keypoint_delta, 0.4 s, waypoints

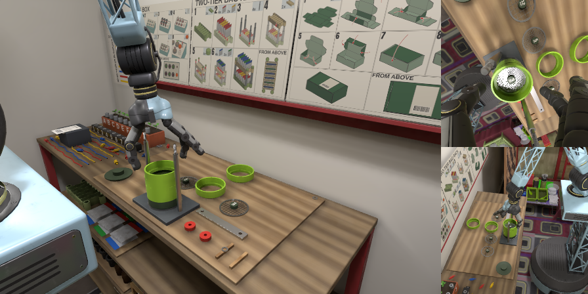R -177 325 731, 11 99 2, 95 -11 29, 111, tips 0 -71 176, 30 112 167, 0 63 178, -30 111 168. Base. Camera 1275, -1 38 93, 100 2 0

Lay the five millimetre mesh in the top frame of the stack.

R517480515510497502482504500t500504499i500513490m500487500r500514489 B500500500
